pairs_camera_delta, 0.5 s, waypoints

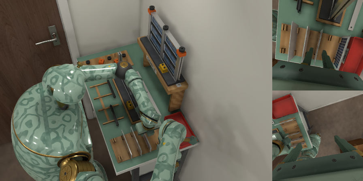R 124 269 1049, 0 61 79, 32 75 -58, 110. L 48 214 1320, -8 47 88, 93 -28 23, 30. Base. Camera 1259, 1 -61 -79

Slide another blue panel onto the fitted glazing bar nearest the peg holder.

L: position x=+1 y=+21 z=+28 | base forward=+0 left=+0 turn_left=+0.0
